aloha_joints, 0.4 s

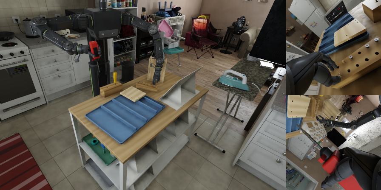R joints 86 91 -104 115 27 27 -38, 515 -301 1236, 99 17 -1, -17 99 0, 30, tips 12 -1 106, 22 45 100, 4 38 100, -12 39 99, -24 48 90. L joints 81 30 -144 64 20 17 73, 562 211 877, 0 0 -100, -60 80 0, 21, tips 13 -23 105, 19 -56 105, 6 -57 105, -9 -34 56, -18 -33 50. Torso joints 889. Base. Camera 1462 -765 1646, -60 56 -57, 64 76 7
[1.422, 0.518, -2.519, 1.117, 0.353, 0.297, 1.267, 0.26, 0.013, -0.023, 0.105, 0.019, -0.056, 0.105, 0.006, -0.057, 0.105, -0.009, -0.034, 0.056, -0.018, -0.033, 0.050, 1.493, 1.591, -1.815, 2.013, 0.474, 0.464, -0.665, 0.38, 0.012, -0.001, 0.106, 0.022, 0.045, 0.100, 0.004, 0.038, 0.100, -0.012, 0.039, 0.099, -0.024, 0.048, 0.090, 0.889, 0.000, 0.000, 0.000]

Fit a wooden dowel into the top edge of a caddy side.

[1.321, 0.522, -2.417, 1.027, 0.233, 0.313, 1.316, 0.27, 0.013, -0.022, 0.105, 0.019, -0.056, 0.105, 0.006, -0.056, 0.104, -0.009, -0.034, 0.056, -0.018, -0.033, 0.050, 1.492, 1.591, -1.815, 2.014, 0.471, 0.463, -0.662, 0.19, 0.010, 0.023, 0.108, 0.016, 0.032, 0.093, 0.005, 0.031, 0.095, -0.009, 0.032, 0.093, -0.020, 0.042, 0.087, 0.890, 0.000, 0.000, 0.000]
